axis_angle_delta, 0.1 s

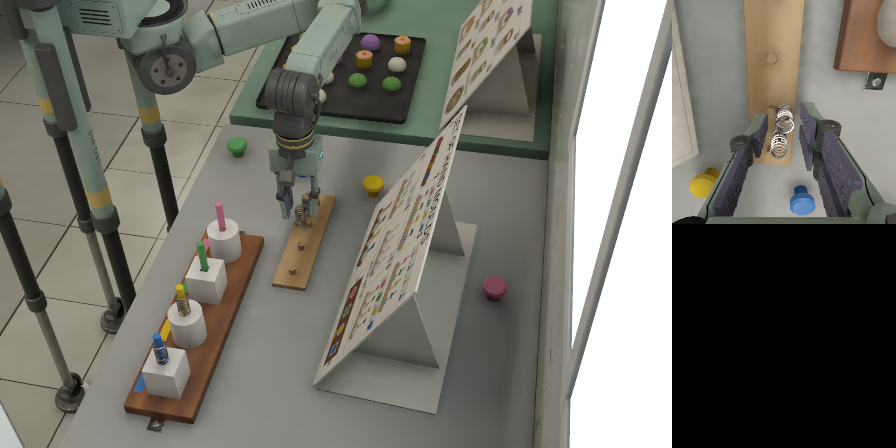R 530 -179 58, 0 0 -100, -100 -4 0, 34. Base. Camera 857 -1255 1081, -17 70 -69, 98 21 -2

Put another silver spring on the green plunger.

position: 0.0 0.0 -1.2; rotation: -0.85 -0.53 -0.02 0.2
base: 0.0 0.0 0.0
